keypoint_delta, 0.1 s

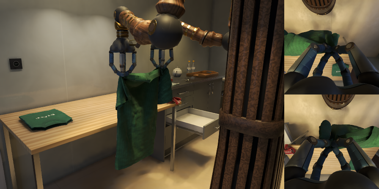R 119 109 1253, 0 100 0, -100 0 -3, 12, tips 0 -16 174, 12 0 172, -1 15 173, -13 0 172. L -97 124 1024, -1 100 0, 3 0 -100, 7, tips 0 14 174, 12 1 173, 0 -13 173, -13 0 173. Base. Camera 1319, 0 22 98, 100 0 0

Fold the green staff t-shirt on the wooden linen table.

R499500500488500500511500500t500520486i472500478m501471478r528500479 L499500500499501507500501493t500479485i470499475m500531475r532500475 B518447501
